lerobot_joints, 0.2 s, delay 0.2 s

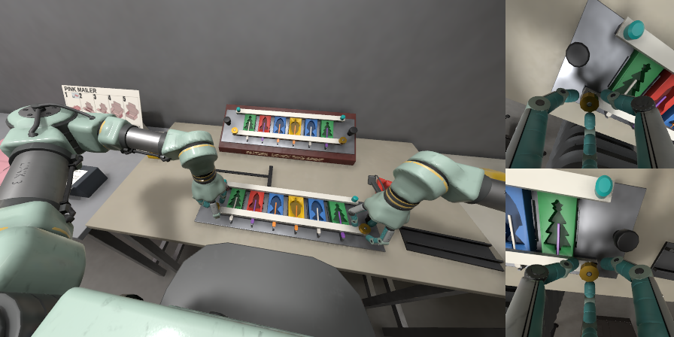R joints 86 63 -93 130 -128 104 -33, 370 -284 57, 0 0 -100, -37 -93 0, 38, tips 0 -27 147, 24 13 146, -23 14 147. L joints 94 45 -103 132 -124 96 26, 368 181 58, 0 0 -100, 85 -53 1, 39, tips 0 27 147, 23 -13 146, -24 -13 147. Torso joints 356. Base. Camera 104 12 541, 68 11 -73, 16 -99 0
{"right_j1.pos": 86.5, "right_j2.pos": 62.8, "right_j3.pos": -93.5, "right_j4.pos": 130.3, "right_j5.pos": -128.3, "right_j6.pos": 104.1, "right_j7.pos": -33.2, "right_grip.pos": 27, "right_thumb_x.pos": 0.0, "right_thumb_y.pos": -27.3, "right_thumb_z.pos": 146.7, "right_index_x.pos": 23.8, "right_index_y.pos": 13.4, "right_index_z.pos": 146.4, "right_middle_x.pos": -23.4, "right_middle_y.pos": 13.6, "right_middle_z.pos": 146.7, "left_j1.pos": 94.4, "left_j2.pos": 44.9, "left_j3.pos": -103.4, "left_j4.pos": 131.9, "left_j5.pos": -123.9, "left_j6.pos": 95.7, "left_j7.pos": 26.4, "left_grip.pos": 27, "left_thumb_x.pos": 0.0, "left_thumb_y.pos": 27.4, "left_thumb_z.pos": 146.5, "left_index_x.pos": 23.4, "left_index_y.pos": -13.4, "left_index_z.pos": 146.1, "left_middle_x.pos": -23.9, "left_middle_y.pos": -13.5, "left_middle_z.pos": 146.5, "t1.pos": 356.4, "forward.pos": 0.0, "left.pos": 0.0, "turn_left.pos": 0.0}

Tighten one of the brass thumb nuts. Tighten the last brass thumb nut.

{"right_j1.pos": 94.0, "right_j2.pos": 62.3, "right_j3.pos": -102.8, "right_j4.pos": 130.5, "right_j5.pos": -125.0, "right_j6.pos": 98.2, "right_j7.pos": -94.7, "right_grip.pos": 27, "right_thumb_x.pos": 0.0, "right_thumb_y.pos": -27.4, "right_thumb_z.pos": 146.7, "right_index_x.pos": 23.1, "right_index_y.pos": 13.2, "right_index_z.pos": 146.5, "right_middle_x.pos": -23.7, "right_middle_y.pos": 13.8, "right_middle_z.pos": 146.8, "left_j1.pos": 87.4, "left_j2.pos": 45.5, "left_j3.pos": -94.5, "left_j4.pos": 131.9, "left_j5.pos": -128.9, "left_j6.pos": 104.5, "left_j7.pos": 86.8, "left_grip.pos": 27, "left_thumb_x.pos": 0.0, "left_thumb_y.pos": 27.2, "left_thumb_z.pos": 146.4, "left_index_x.pos": 22.9, "left_index_y.pos": -13.6, "left_index_z.pos": 146.1, "left_middle_x.pos": -23.6, "left_middle_y.pos": -13.4, "left_middle_z.pos": 146.4, "t1.pos": 356.6, "forward.pos": 0.0, "left.pos": 0.0, "turn_left.pos": 0.0}
